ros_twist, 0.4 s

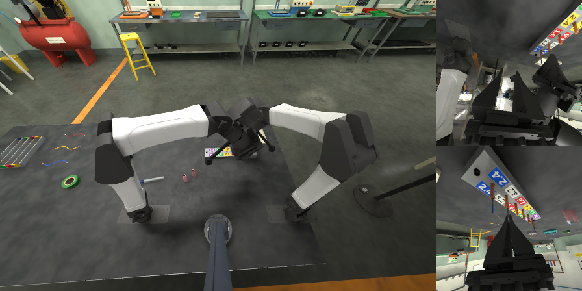R 358 -118 81, 20 47 -86, -92 39 -1, 3. L 225 -97 171, 12 -57 -81, 98 19 1, 26. Head 0 52. Camera -85 0 638, 62 0 -79, 0 -100 0

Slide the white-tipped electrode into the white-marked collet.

right_twist: {linear: {x: -0.001, y: 0.000, z: -0.019}, angular: {x: 0.00, y: 0.00, z: 0.00}}
right_gripper: {position: 0.018}
left_twist: {linear: {x: 0.000, y: 0.000, z: 0.000}, angular: {x: 0.00, y: 0.00, z: 0.00}}
left_gripper: {position: 0.026}
head: {pan: 0.00, tilt: 0.00}
